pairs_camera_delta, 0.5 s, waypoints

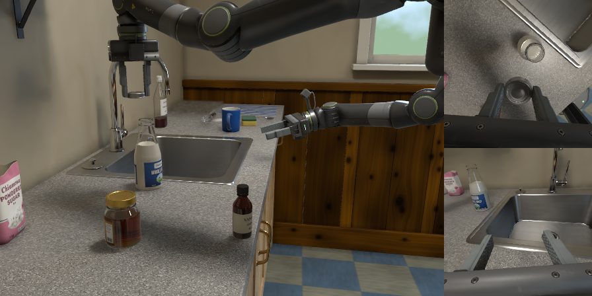R 141 -49 1293, -97 26 -1, -8 -26 96, 76. L -208 -137 1005, 0 96 26, 92 -10 37, 42. Camera 401, 0 -96 -26

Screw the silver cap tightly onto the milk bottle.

R: position x=+0 y=+0 z=+0 | L: position x=+0 y=+40 z=+11 grip=-10
